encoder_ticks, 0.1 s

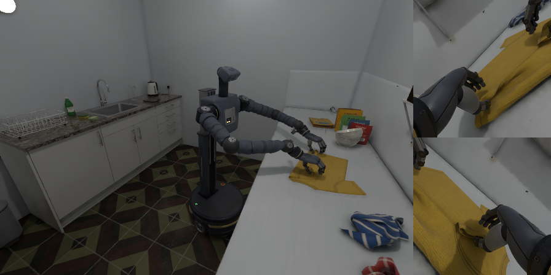R joints 74 22 -81 72 39 -38 43, 735 -20 911, 33 16 -93, 84 39 37, 34, tips 15 22 124, 21 72 125, 4 72 125, -12 72 121, -27 74 109. L joints 57 49 -62 96 33 -46 45, 680 234 910, 37 -6 -93, -91 16 -37, 35, tips 15 -22 124, 21 -72 125, 4 -72 125, -13 -71 122, -28 -74 109. Torso joints 652. Base. Camera 901 -1080 1525, -63 66 -41, 73 68 -1
2887,2295,1129,2870,2494,1620,2538,34,15,22,124,21,72,125,4,72,125,-12,72,121,-27,74,109,2700,2609,1346,3136,2418,1529,2555,35,15,-22,124,21,-72,125,4,-72,125,-13,-71,122,-28,-74,109,652,0,0,2048

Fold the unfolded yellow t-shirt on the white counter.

2896,2259,1125,2802,2521,1645,2506,35,15,22,124,21,72,125,4,72,125,-12,72,121,-27,74,109,2723,2592,1327,3087,2436,1552,2538,35,15,-21,124,21,-72,125,4,-72,125,-13,-71,122,-28,-74,109,653,0,0,2048
